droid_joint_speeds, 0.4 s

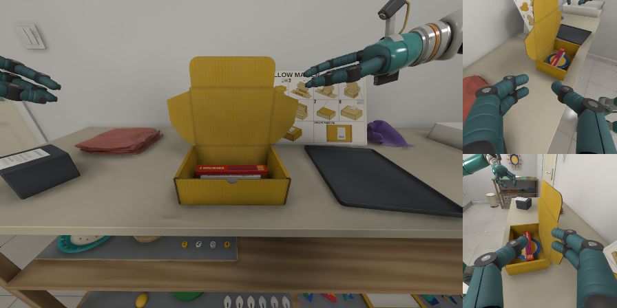R joints 50 59 -27 84 129 -62 20, 548 -173 1048, 20 92 -33, 98 -18 8, 36, tips 0 -27 145, 12 26 147, -12 26 146. L joints 16 71 7 108 112 -62 42, 462 306 1033, 45 -72 -53, -87 -48 -8, 36, tips 0 27 146, 12 -26 146, -12 -25 146. Torso joints 478. Base. Head 0 28. Camera 199 0 1060, 88 0 -47, 0 -100 0

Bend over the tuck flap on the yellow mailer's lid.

[0.00, -0.30, 0.09, -0.14, 0.22, 0.38, 0.13, 0.71, 0.000, 0.000, 0.000, 0.000, 0.000, 0.000, 0.000, 0.000, 0.000, 0.76, -0.53, -0.50, -0.44, 0.07, 0.02, -0.08, 0.71, 0.000, 0.000, 0.000, 0.000, 0.000, 0.000, 0.000, 0.000, 0.000, -0.003, 0.000, 0.000, 0.000, 0.00, 0.00]
